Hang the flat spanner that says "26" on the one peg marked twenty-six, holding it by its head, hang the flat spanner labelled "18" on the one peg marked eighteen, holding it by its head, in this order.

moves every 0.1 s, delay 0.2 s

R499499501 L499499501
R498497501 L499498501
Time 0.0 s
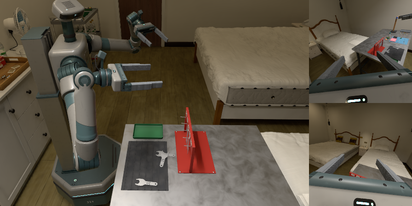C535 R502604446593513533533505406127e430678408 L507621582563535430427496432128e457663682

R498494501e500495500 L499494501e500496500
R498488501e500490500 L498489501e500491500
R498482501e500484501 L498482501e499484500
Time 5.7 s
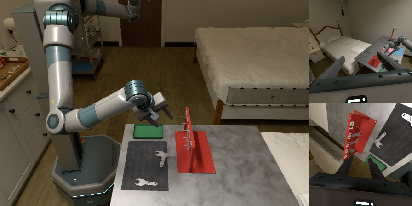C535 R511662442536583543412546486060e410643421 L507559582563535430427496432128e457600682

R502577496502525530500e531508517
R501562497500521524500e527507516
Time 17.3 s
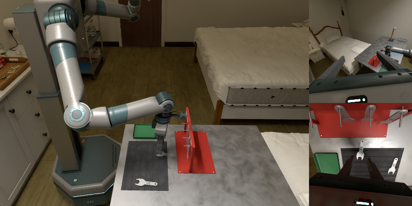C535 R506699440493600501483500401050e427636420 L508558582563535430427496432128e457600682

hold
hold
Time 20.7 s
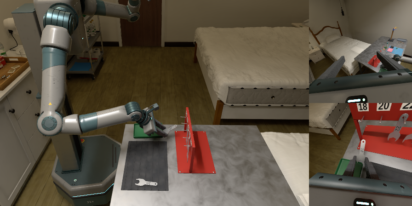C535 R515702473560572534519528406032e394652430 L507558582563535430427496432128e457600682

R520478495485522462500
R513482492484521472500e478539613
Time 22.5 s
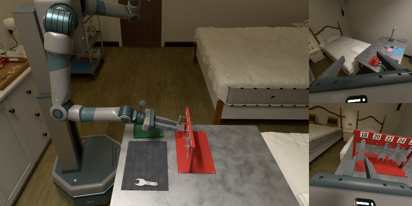C535 R529694473596529498498500400032e380674485 L507558583563535430427496432128e457600682

R512501499e516503509
R511502500e515503509
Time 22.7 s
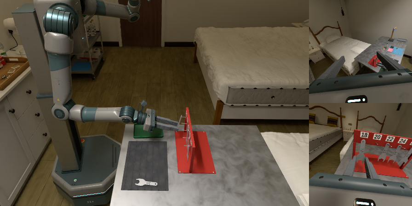C535 R531694473596529498498500400032e382675486 L507558583563535430427496432128e457600682

R508501500
R504500500
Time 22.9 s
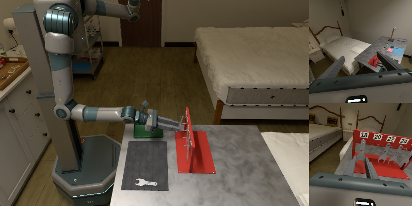C535 R533694473596529498498500400032e384675487 L507558583563535430427496432128e457600682

hold
hold
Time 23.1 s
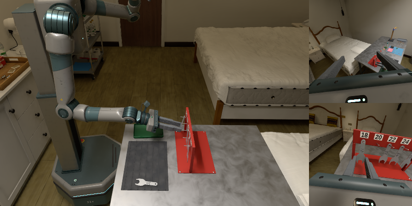C535 R534694473596529498498500400032e386676489 L507558583563535430427496432128e457600682

hold
hold
hold
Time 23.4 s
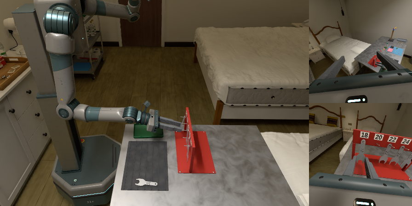C535 R534694473596529498498500400032e386676489 L507558583563535430427496432128e457600682

R500500499
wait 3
R499499500500500500515
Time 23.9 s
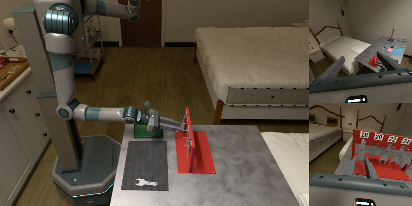C535 R535695473596529498498500400032e386676489 L507558583563535430427496432128e457600682

hold
hold
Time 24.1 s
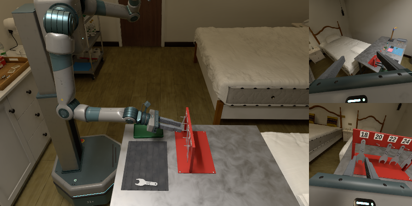C535 R535695472596529498498500400032e386676489 L507558583563535430427496432128e457600682

hold
hold
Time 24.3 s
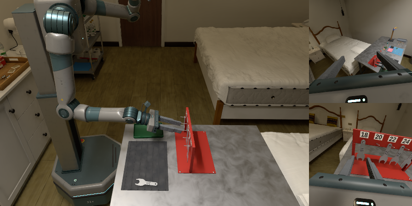C535 R535695473596529498498500400047e386676489 L507558583563535430427496432128e457600682

R496498499
R491497500e495500506
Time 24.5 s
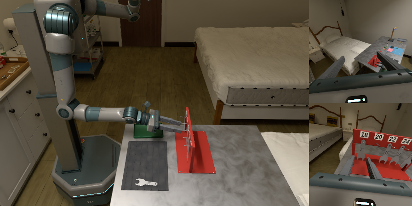C535 R535695473596529498498500400047e386676489 L507558583563535430427496432128e457600682

R482495500e487499512
R472493500500500500505e479498517
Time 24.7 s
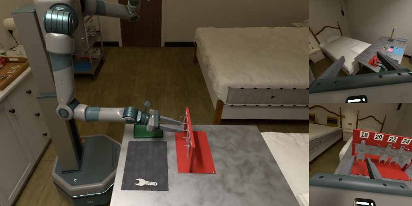C535 R534695472596529498498500400047e386676489 L507558583563535430427496432128e457600682

R462488500
R455482501500500500508
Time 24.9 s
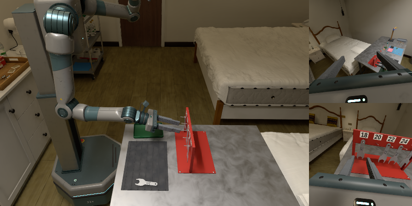C535 R532694472596529498498500400051e385676490 L507558583563535430427496432128e457600682

R450477501
R450474501500500500503
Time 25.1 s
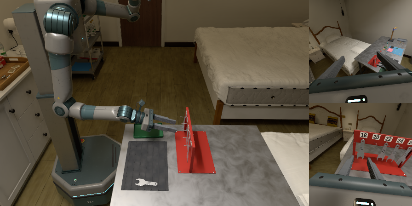C535 R526692472596529498498500400061e380675493 L507558583563535430427496432128e457600682

R458476500
R469482500
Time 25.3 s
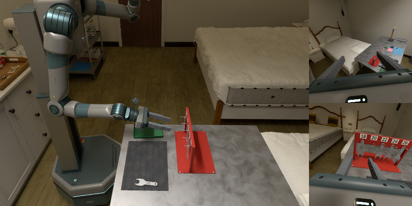C535 R518689473596529498498500400063e373674494 L507558583563535430427496432128e457600682

R481489500
hold
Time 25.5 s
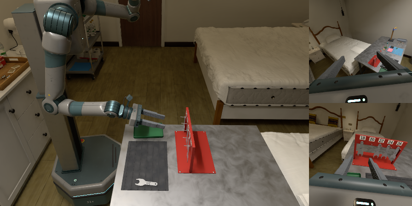C535 R512685473596529498498500400063e367672496 L507558583563535430427496432128e457600682

hold
R498498500500500499500
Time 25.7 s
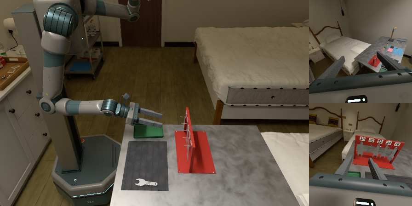C535 R509684473596529498498500400063e363671496 L507558583563535430427496432128e457600682

hold
hold
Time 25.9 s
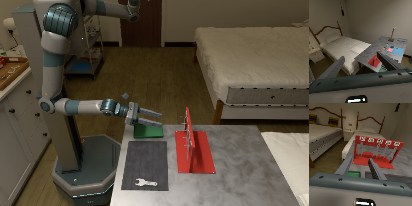C535 R508683473596529498498500400063e362671496 L507558583563535430427496432128e457600682

hold
hold
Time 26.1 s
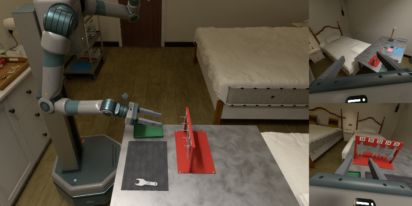C535 R508683473596529498498500400063e362671496 L507558583563535430427496432128e457600682

hold
hold
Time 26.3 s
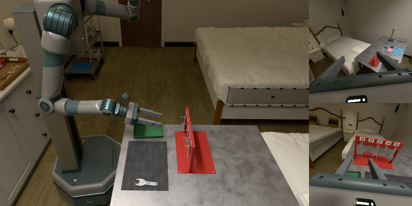C535 R508683473596529498498500400063e362671496 L507558583563535430427496432128e457600682

hold
hold
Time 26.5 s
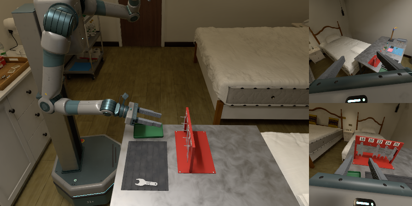C535 R508683473596529498498500400063e362671496 L507558583563535430427496432128e457600682

hold
hold
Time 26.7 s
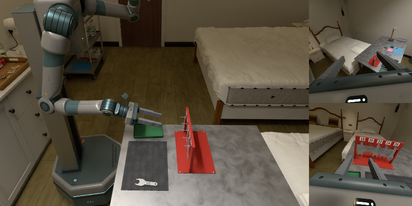C535 R508683473596529498498500400063e362671496 L507558583563535430427496432128e457600682

done
